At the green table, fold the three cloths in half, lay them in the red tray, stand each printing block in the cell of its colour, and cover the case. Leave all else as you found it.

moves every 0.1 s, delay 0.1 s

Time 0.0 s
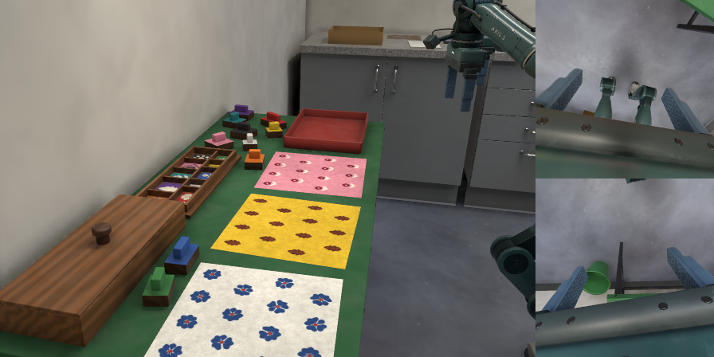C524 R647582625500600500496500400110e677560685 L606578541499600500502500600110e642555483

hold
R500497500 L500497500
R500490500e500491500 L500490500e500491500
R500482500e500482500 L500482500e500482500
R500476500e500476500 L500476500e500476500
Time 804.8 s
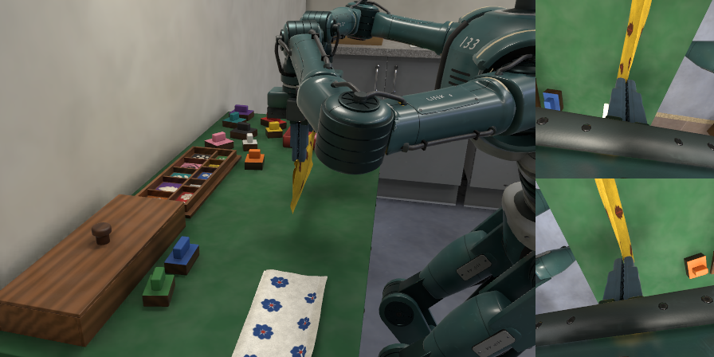C524 R522587520500600500403500525002e555536588 L511587475500600500597500477002e524550403

B500465500
B500463500
B500461500
B500460500
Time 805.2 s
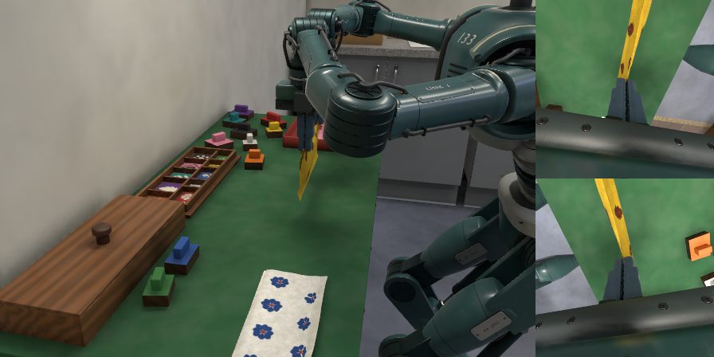C524 R525587533500600500403500525002e559536602 L515587488500600500597500477002e528550418

B500460501
B500459501
B500459500
B500459500
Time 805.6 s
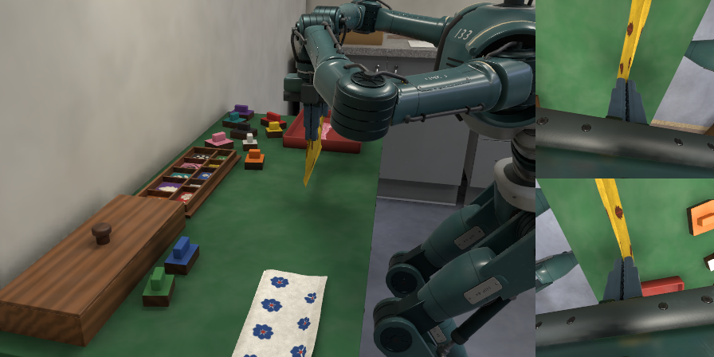C524 R530587551500600500403500524002e563536619 L519587506500600500597500477002e532550434

B500459500
B499459500
B499460500
B500461500
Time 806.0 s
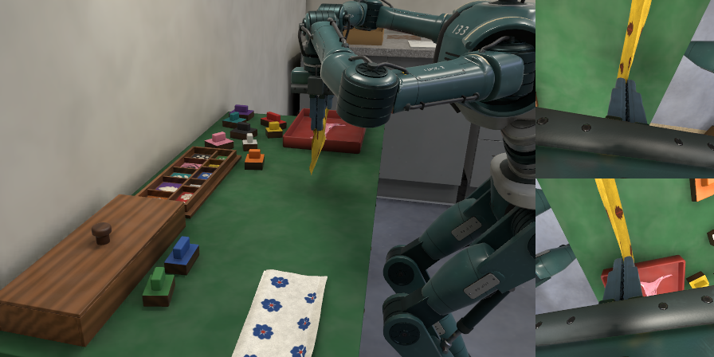C524 R534587568500600500403500524002e567536635 L524587523500600500597500477002e537550451

B500461500
L500500500 B500462500
B500464500
B500465500
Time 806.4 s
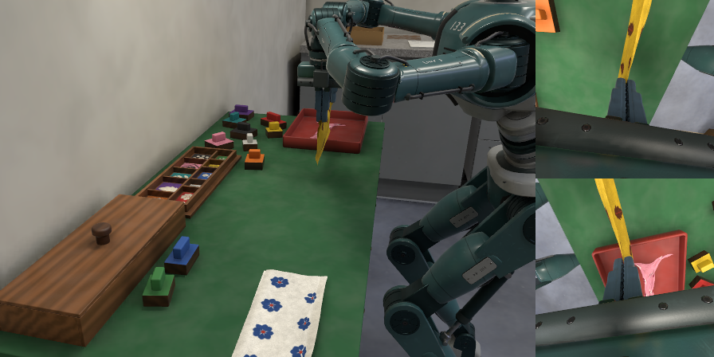C524 R538587584500600500403500524002e571536651 L528587539500600500597500477002e541550466

B500467500
B500469500
B500471500
B500473500
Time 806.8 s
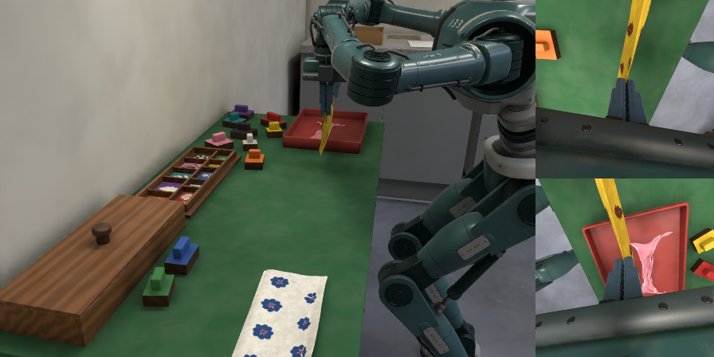C524 R541587596500600500403500524002e574536665 L531587551500600500597500477002e544550480

B500475500
B500478500
B499481500
B499483500
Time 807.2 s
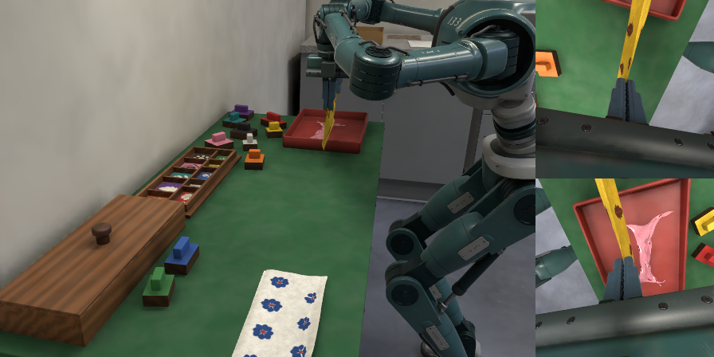C524 R544587608500600500403500524002e577536675 L534587563500600500597500477002e547550490

B500486500
B501489500
B500492500
B500494501
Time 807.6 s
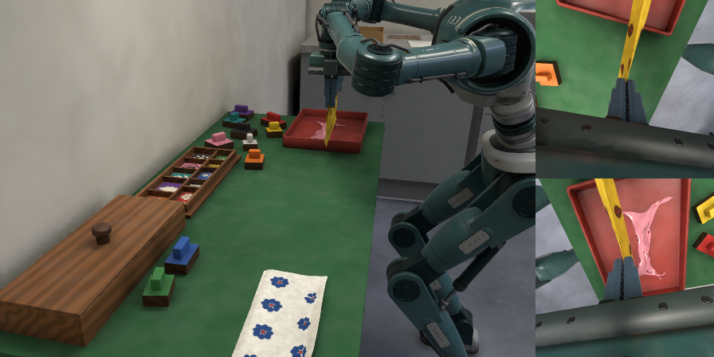C524 R546587614500600500403500524002e579536681 L536587568500600500597500477002e548550496

hold
hold
hold
hold
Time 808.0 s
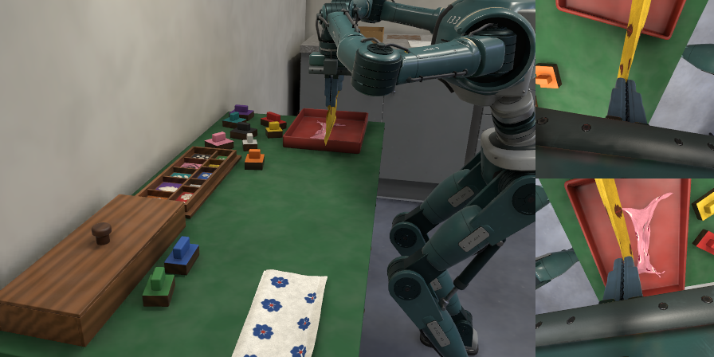C524 R546587615500600500403500524002e579536682 L536587570500600500597500477002e549550498

hold
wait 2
R497500504 L497500504
R494500509 L494500509
R491500513 L491500513
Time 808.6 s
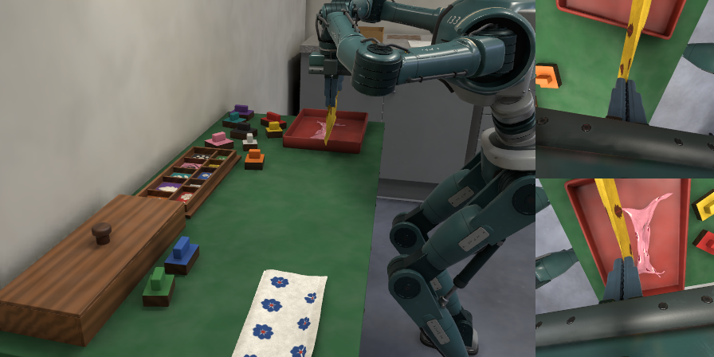C524 R546587615500600500403500524002e579536683 L536587570500600500597500477002e549550498

R490500515 L489500515
R488500519e503501505 L487500518e493493518
R487500521 L487500521e492487519
R487500522 L487499522e492491521
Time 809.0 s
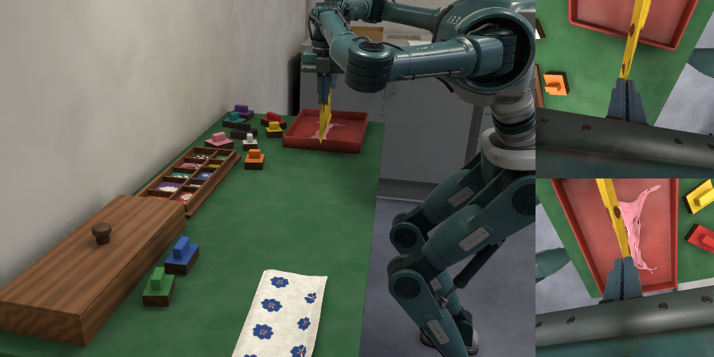C524 R541587622500600500403500524002e581537686 L531587576500600500597500477002e546549505

R488500522 L488500522e493496522
R490501521 L489500521
R491501521 L490500521
R491501521 L491501521
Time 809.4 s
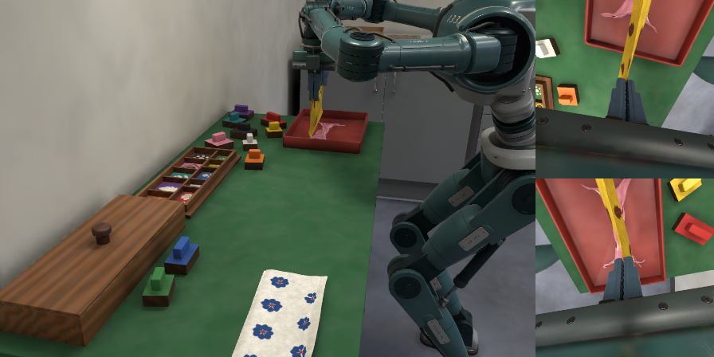C524 R536587631500600500403500524002e583537689 L526587585500600500597500477002e543546514

R491501523 L491502523
R491502525 L491503525
R490504527 L491504526
R492506525 L492506525
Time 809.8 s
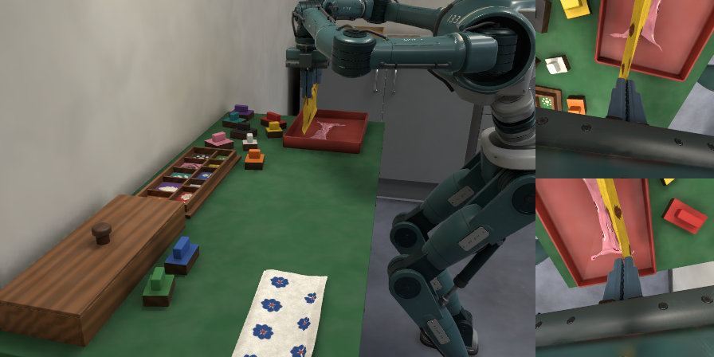C524 R533587641500600499403500524002e586538693 L522588595500600500597500477002e541546524

R494507522 L494507523
R497508516 L497508517
R500510511 L500510511
R501512506 L501512506500501500500
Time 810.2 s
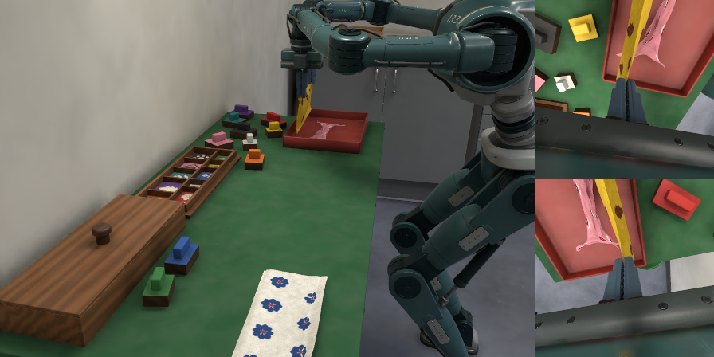C524 R530590650500600499403500524002e589540696 L519590604500600500597500477002e540547533

R501512503 L501512503
R500508502 L500508501
hold
R500500500
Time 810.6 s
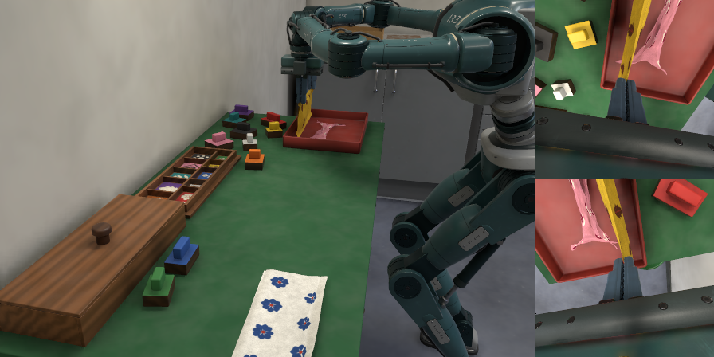C524 R530595652500600500403500524002e589542698 L519595606500600500597500477002e540549535

hold
hold
hold
hold
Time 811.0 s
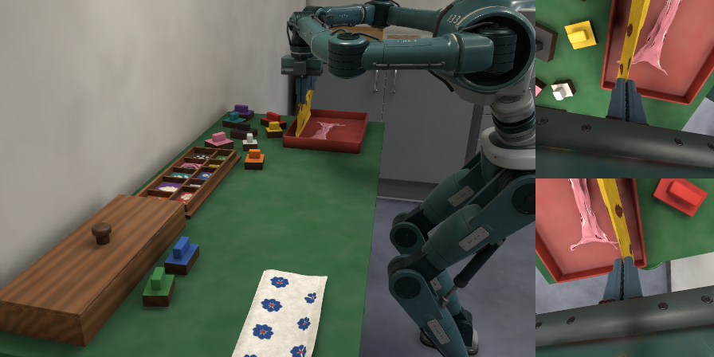C524 R530595652500600500403500524002e589542698 L519595606500600500597500477002e540549535

hold
hold
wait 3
R502502499501500502500 L502503500500500502500
R504505498502500505500 L504506499501500505500
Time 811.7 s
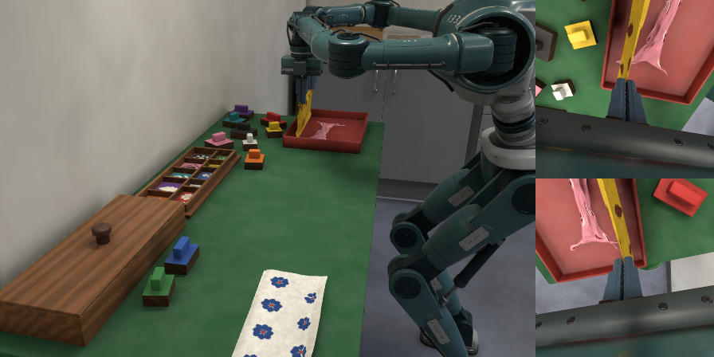C524 R530595652500600500403500524002e589542698 L519595606500600500597500477002e540549535

R506508498502500506500 L506508498502500507500
R507509498502500507500 L507509498502500507500e500501489
R509510497501500508500 L509511498502500507500
R511511497501500508500 L511511497502500508500
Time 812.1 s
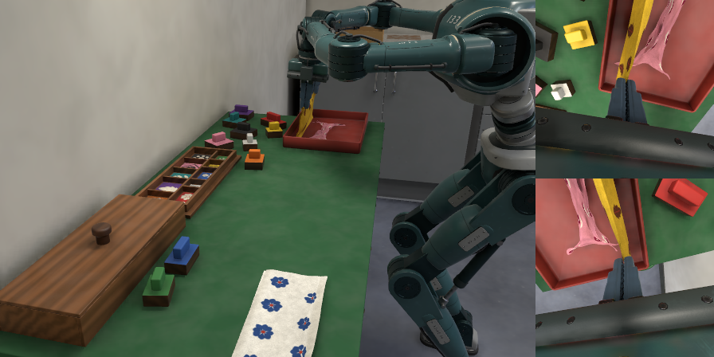C524 R532598651492600503403491524002e592543700 L522598605492600502597509477002e540550531

R513512497502500507500 L514512496502500507500
R515512496502500506500 L515512496502500506500
R515512496501500506500 L514512497501500506500
R514511496501500506500 L514511497501500506500
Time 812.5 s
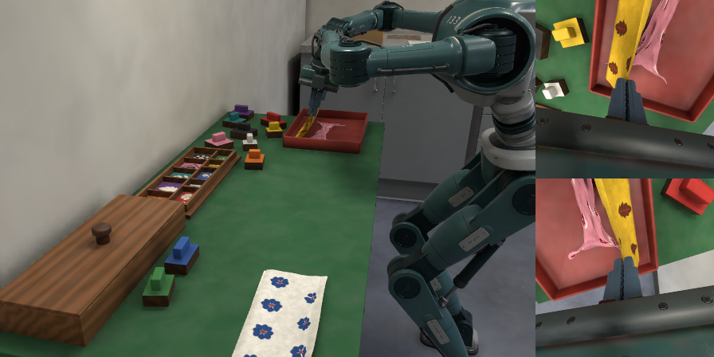C524 R538603649480598505405479524002e596545704 L528603604480598505595520477002e541552527

R514510497501500505500 L514510496501500505500
R513509496501500505500 L513509496501500505500
R513509497501500505500e506500504 L512509497501500505500
R513510497501500505500e505501503 L513510497501500505500e501503499
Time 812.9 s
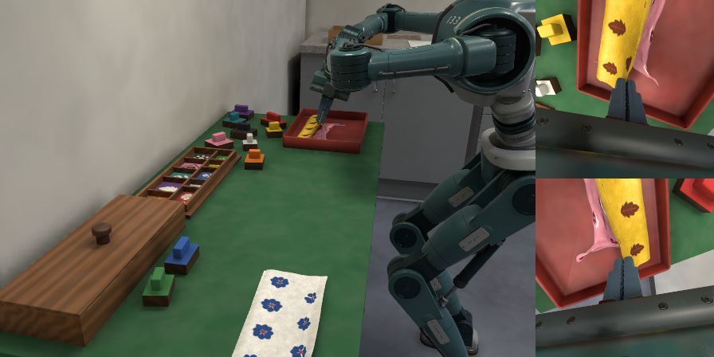C524 R544607648472596507407471523002e600548707 L533608603472596506593528477002e541554525

R513509496501500505500 L513510496501500505500
R515511496501500504500 L514511496502500505500
R515512496501500504500 L515512496502500504500
R515512496501500504500 L515511496501500504500
